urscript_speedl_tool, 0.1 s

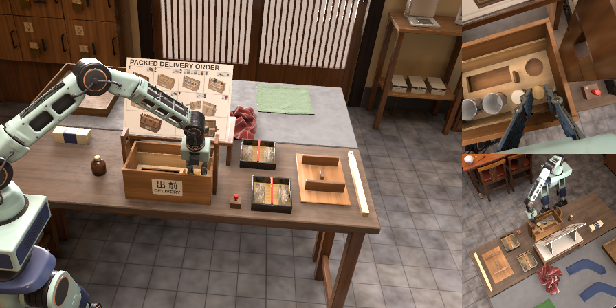R -76 1031 1324, 2 95 31, 100 0 -6, 28. Base. Camera 1931, 3 58 82, 100 -5 0

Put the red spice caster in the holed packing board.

speedl(in_tool([-0.009, -0.001, 0.027, 0.00, 0.00, 0.00]), a=5)
rq_move(255)
set_base([0.000, 0.000, 0.00])
